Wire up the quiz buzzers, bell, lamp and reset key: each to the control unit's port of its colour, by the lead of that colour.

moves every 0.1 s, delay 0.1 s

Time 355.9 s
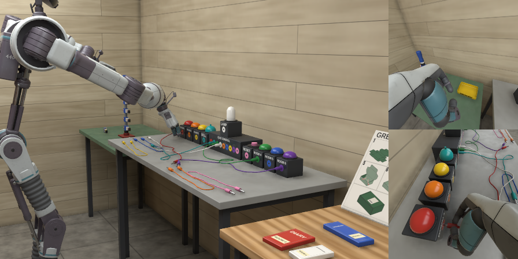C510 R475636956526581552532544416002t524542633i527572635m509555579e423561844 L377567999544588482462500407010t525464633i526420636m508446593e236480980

Rt500496500i499504500
Rt500492501i499509500m500499504
Rt500494500i499507500m500499508
Rt500498500m500498509
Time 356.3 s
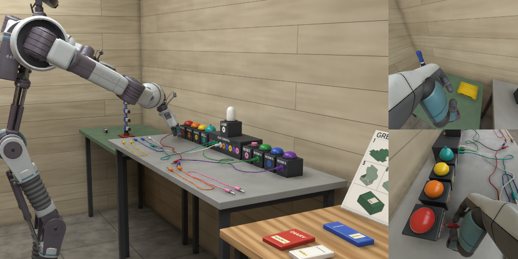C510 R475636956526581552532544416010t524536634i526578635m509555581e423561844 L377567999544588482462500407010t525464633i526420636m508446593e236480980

R499501500t500501500m500500508
R495502498t500502500m500501506
R491503495
R489503494
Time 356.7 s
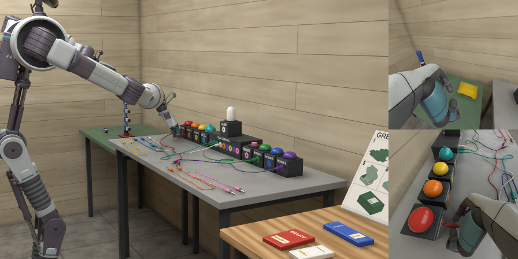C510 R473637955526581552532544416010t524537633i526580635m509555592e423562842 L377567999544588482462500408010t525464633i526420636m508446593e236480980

R489503495
R493501497m500500501
hold
hold
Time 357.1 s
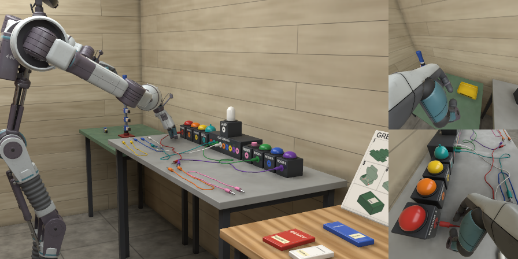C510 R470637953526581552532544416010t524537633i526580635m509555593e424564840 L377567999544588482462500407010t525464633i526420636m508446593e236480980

Ri500498500
Rt500504500i501495500
hold
Ri501495500
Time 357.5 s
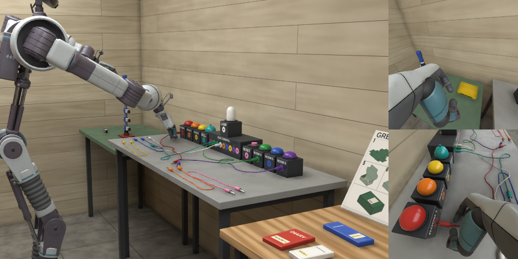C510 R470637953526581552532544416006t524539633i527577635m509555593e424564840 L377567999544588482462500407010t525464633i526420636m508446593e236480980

Rt499502500i500495500
Rt500502500i500495500
Rt500503500i500495500
Rt500504500i500495500
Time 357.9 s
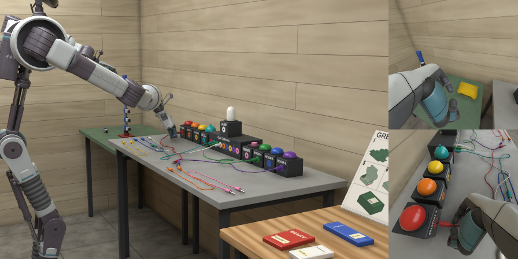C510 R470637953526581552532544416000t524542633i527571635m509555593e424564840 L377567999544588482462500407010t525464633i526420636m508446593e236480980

Rt500504500i501495500
Rt500504500i501495500
R501501500t500505500i501495499
R504501502t500505499i500499499
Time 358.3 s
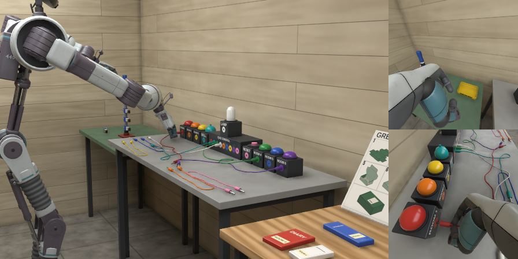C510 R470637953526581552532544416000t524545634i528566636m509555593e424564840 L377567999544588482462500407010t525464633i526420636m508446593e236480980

R508501504t501505497i501495497m500500499
R511500505t502513493i502486492m500500497
R513500505t505521488i505478486m500499496
R514500506t506524486i504475482m500500496
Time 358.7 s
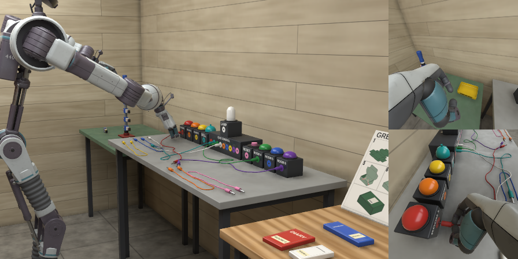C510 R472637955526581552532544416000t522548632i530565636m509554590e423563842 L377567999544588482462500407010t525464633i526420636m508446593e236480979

R514501507m500500496
Ri505477483m500500496
Ri505477484m500500496
Rm500500496
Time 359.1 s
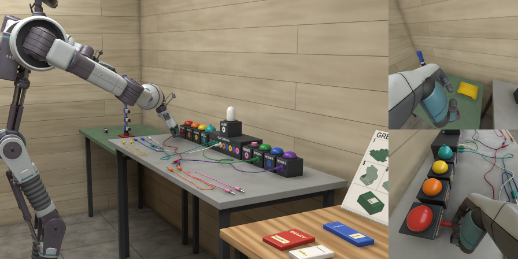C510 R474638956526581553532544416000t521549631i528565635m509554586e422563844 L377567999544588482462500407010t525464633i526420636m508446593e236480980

Rm500500496
hold
Rm500501497
hold
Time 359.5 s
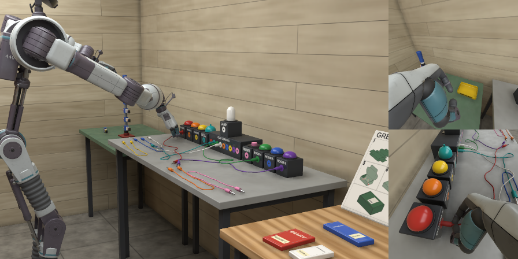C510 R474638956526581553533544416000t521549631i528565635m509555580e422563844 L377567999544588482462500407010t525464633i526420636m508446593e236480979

R504500500
R500500498e504498497
R500500498
R500500499t507521487m500500499
Rt505514492i503486490m500500502
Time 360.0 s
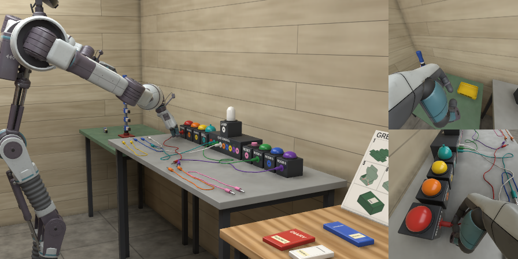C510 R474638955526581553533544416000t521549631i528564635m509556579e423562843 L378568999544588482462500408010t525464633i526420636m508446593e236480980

Rt503499499i500502498m500499508
Rt503489502i498514500m500500510
Rt503487503i498516501
Rt503488503i498514502m500500506
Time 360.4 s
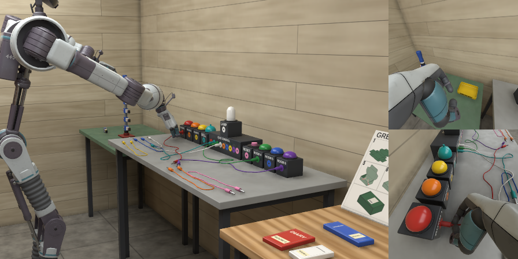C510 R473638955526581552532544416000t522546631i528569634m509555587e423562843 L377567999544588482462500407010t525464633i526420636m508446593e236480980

Rt500495501i499505501
Rt500500499i499500500
R500499500i500498500
R499493497i500499500
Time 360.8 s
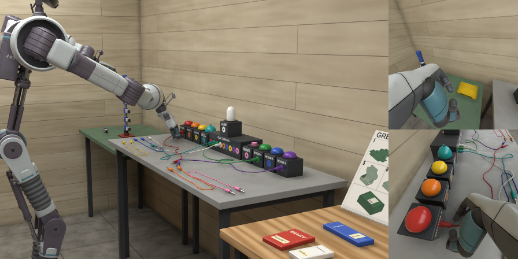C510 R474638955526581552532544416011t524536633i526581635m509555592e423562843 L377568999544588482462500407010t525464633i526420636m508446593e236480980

R497486493
R493482489498500499500
R488482487496500499500
R481480487494500498500
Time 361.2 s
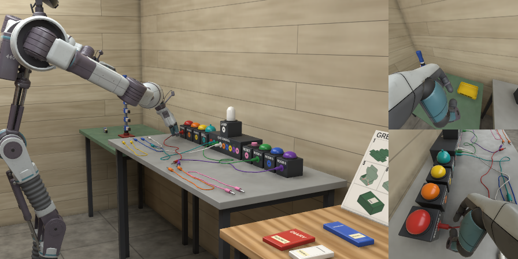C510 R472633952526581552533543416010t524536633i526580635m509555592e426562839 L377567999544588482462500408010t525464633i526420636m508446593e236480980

R477480486492500497500e507494495
R478483489492500498500
R485488492494500499500
R493494496
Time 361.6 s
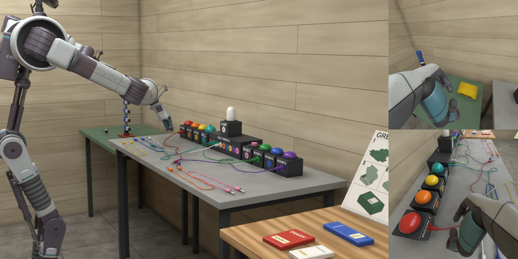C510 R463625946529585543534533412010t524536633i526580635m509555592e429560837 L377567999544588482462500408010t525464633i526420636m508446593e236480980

R498498498
hold
hold
R499495495499496499500
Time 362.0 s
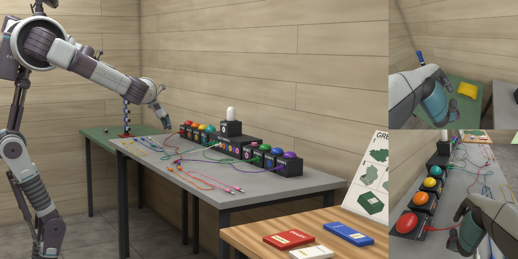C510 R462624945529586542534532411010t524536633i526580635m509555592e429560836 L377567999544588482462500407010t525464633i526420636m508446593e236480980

R498489488498491498500
R498484480498486498500
R497483475497483498500e523490462
R497485472497481498500e524488459
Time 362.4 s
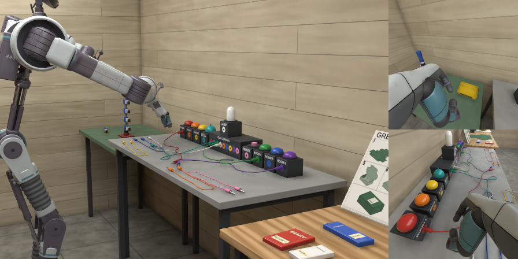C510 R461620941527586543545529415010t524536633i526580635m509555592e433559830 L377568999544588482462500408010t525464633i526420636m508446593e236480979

R496488472497480498500e522489458
R496492472497480498500e519490457
R496494473497480497500e517490458
R497494473498480497500e515489458
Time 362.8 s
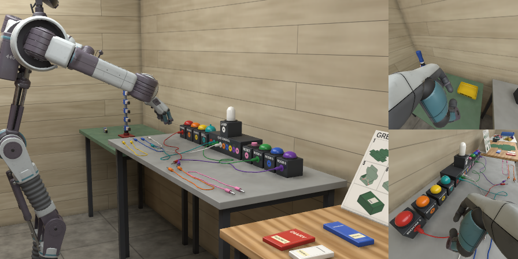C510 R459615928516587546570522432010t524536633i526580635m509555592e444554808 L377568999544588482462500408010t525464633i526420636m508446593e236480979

R496497472498480497500e513489457
R497497472499480497500e511488456
R496499472499480497500e509488456
R496500472499481496500e507489456
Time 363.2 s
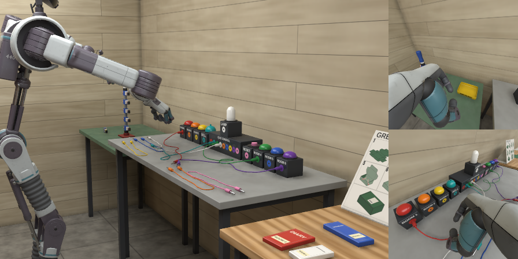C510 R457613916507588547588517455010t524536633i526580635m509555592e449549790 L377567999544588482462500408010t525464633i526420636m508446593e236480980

R496501473499481496500e506488456
R497502473500480496500e504488455
R497504472500480497500
R497504472500480497500
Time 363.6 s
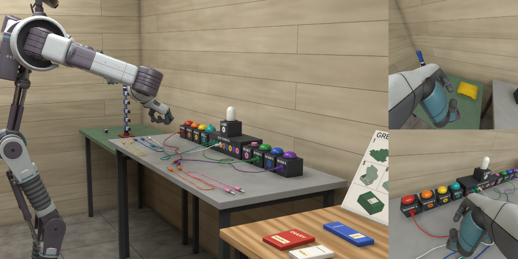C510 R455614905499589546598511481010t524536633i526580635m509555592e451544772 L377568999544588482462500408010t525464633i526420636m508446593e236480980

R497505472500480496500
R496507472501480496500e496488456
R496509473501481497500e494488457
R497508474502481497500e493488459
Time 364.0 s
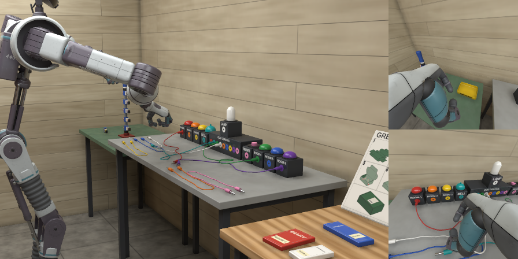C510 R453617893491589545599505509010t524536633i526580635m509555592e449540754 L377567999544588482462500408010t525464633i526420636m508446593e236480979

R498508475502482497500
R498507479501485498500
R499504485501490498500
R499502492501494499500
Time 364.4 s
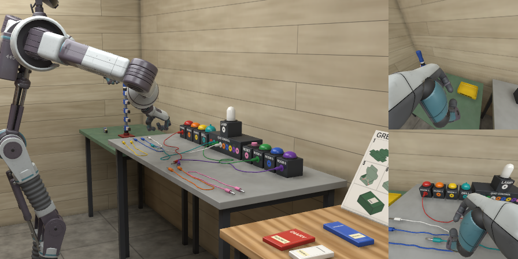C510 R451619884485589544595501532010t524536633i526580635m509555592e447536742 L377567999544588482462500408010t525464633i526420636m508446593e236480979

hold
hold
hold
hold
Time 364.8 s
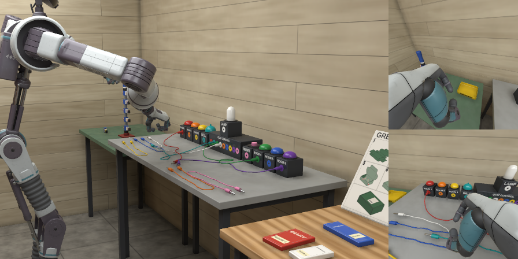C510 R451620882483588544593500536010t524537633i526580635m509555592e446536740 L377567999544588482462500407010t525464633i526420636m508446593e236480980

Re496509497
Re492518494
Re489524492
Re488525492
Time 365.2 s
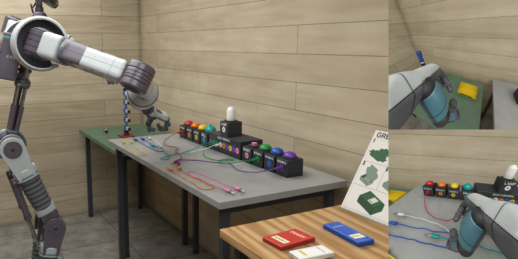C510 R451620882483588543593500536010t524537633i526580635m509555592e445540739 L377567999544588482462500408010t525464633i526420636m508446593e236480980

Re487525493
R500501500e487525494
Re486525494
Re486525495
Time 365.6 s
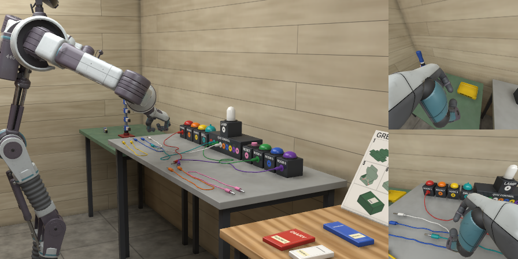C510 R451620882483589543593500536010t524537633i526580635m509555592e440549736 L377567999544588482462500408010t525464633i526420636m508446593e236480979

Re485524496
Re484525496
R500500500e484525497
R500501499500501500500e484526498
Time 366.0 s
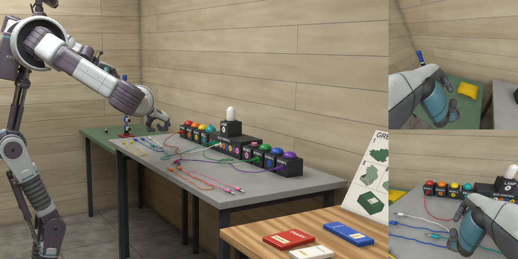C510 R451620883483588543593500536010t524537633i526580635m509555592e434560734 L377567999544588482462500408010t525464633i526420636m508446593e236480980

Re483526499
Re482526500
Re481526501
Re480526502
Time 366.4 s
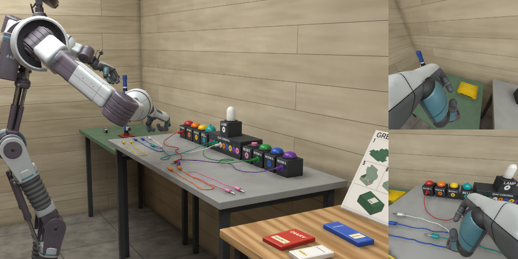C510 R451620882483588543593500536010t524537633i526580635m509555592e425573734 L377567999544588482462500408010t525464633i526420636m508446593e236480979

Re479526503
Re479526504
Re478527505
R500501500e479525506
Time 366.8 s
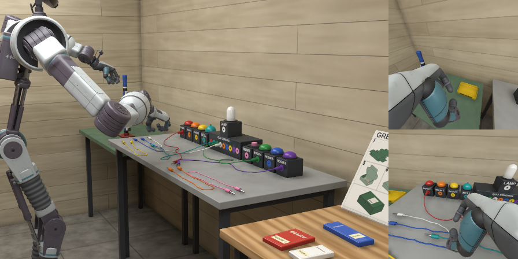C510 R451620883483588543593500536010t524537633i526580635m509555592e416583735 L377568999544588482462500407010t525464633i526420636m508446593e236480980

Re486516504
hold
R500500500
hold
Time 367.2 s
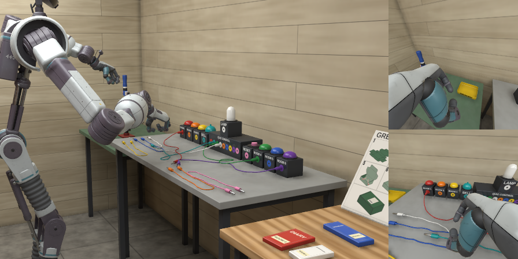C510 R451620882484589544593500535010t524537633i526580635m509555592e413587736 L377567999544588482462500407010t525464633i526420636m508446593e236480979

hold
R496504509500500501500t500501501i501497500
R491510519500500502500t500499500i500499499
R485518529500500502500t500502500i500497499m500500499
R483525533499500502500t499500500i500499500m500500501
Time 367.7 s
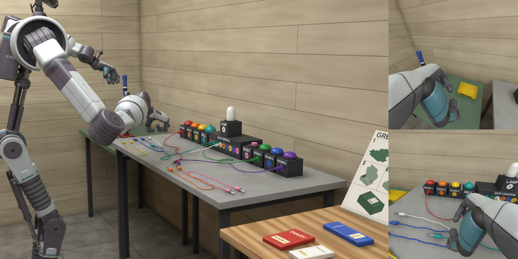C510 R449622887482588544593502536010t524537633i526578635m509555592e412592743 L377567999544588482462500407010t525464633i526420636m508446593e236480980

R487534525t500503500i500498500
R493538514500500501500t500503499i500497499m499500500e489513512
R497534504t500501500i500499500m499500500e491508503
R499526500
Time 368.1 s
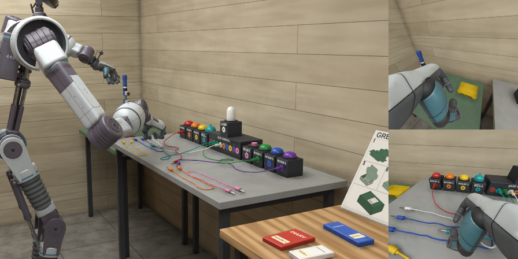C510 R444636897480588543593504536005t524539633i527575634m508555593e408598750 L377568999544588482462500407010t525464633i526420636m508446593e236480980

R500519499t500503499i500497499m500500498
R500515500t500501500i500501500m501500500
R500508500i500501501m500500501
hold
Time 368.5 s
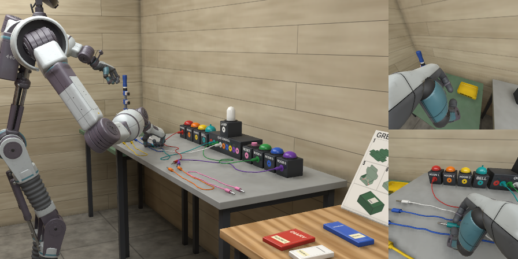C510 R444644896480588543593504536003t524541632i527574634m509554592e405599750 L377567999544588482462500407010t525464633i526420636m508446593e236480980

Ri500502502
Rt500500501i500500501
Rt499504501i500496501
hold
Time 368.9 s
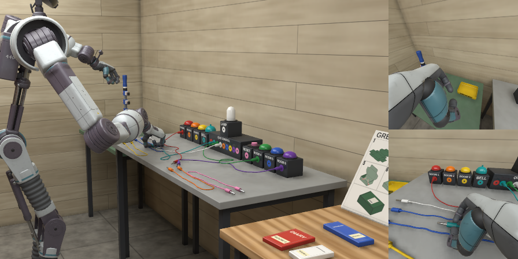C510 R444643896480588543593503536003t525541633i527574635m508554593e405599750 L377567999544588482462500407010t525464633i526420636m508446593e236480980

Rt499505500i500495500
Rt500502499i500498499
Rt500505497i501495497m500500497
Rt501509496i502491496m500499496
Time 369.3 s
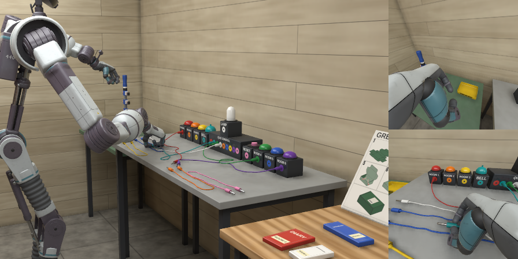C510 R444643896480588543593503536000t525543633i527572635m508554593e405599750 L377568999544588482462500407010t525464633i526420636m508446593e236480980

Ri502491496m500500496
R500502500m501500496
R500498500m501500496
R500493500m500500496
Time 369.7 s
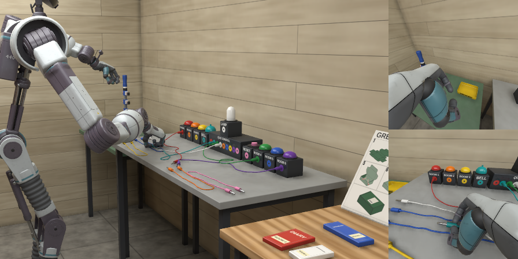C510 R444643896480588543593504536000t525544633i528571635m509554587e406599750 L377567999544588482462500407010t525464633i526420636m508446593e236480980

R500485501m500500496
R500478500500500499500t500506497i500494497m500500496
R500472500t500504498i500497498m500500496e509492499
R500469499500500499500m500500497e511491499
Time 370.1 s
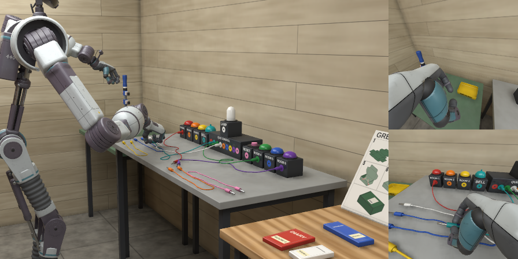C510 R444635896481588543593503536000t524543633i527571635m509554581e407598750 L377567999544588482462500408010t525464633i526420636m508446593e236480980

R501466500i501496498m500501498e512491499
R500467500500499499500m500501498e510492500
R500465501m500501499e511492501
R499467500501500499500e510492502
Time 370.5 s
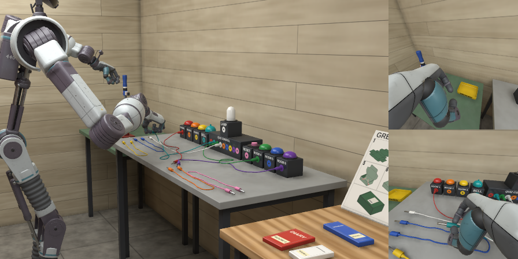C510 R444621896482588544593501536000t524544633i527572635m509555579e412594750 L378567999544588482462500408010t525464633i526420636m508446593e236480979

R499473500
R501478500
R501488500
R500497500
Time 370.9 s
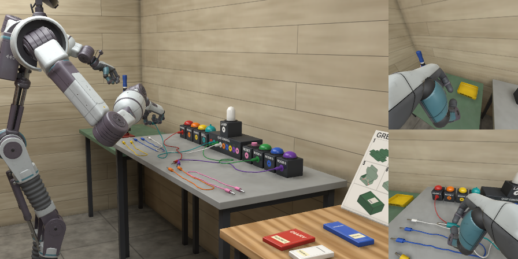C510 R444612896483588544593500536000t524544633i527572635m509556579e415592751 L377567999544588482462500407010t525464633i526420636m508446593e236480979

hold
hold
hold
R503500499499504501500
R506501498499508502500
